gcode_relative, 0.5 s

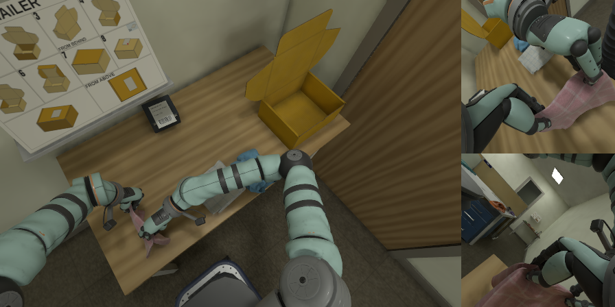R 388 -5 148, 1 51 -86, 3 86 51, 1, tips 13 27 105, 18 40 105, 5 40 106. L 493 -6 149, -3 38 -92, -9 92 38, 1, tips 14 -25 105, 21 -37 104, 4 -40 105. Base. Camera 196 -133 897, 32 -28 -91, -60 -80 3

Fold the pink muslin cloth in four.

T1 G91 G1 X-0.4 Y-27.8 Z-26.5 A-0.6 B0.1 C0.0 S0.0
T2 G91 G1 X-0.4 Y-28.3 Z-27.4 A-1.1 B-0.1 C0.0 S0.0
